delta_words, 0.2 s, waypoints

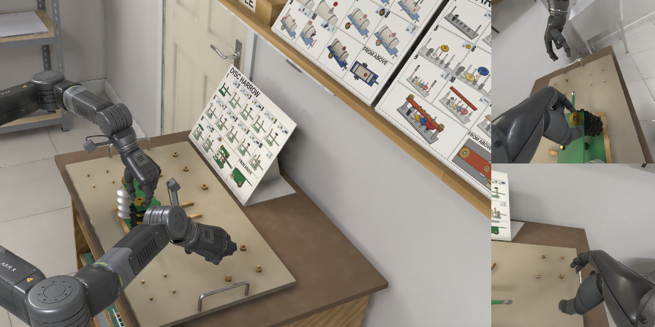R 0 995 1075, -6 91 42, 99 0 13, 69, tips 15 5 124, 24 89 125, 6 89 125, -10 41 66, -21 39 60. L -186 1006 1260, 0 100 0, -80 0 60, 16, tips 16 -25 124, 15 -68 125, 6 -44 64, -9 -40 58, -22 -40 53. Base. Camera 1157, 5 56 82, 100 -9 0

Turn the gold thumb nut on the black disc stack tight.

R right 0 open 1t500500500m500500500r500500500l500500499 L right 1 up 1 near 1 ccw 23 open 3t500502500i500499500m500500504r499500503l501500502 B500500500
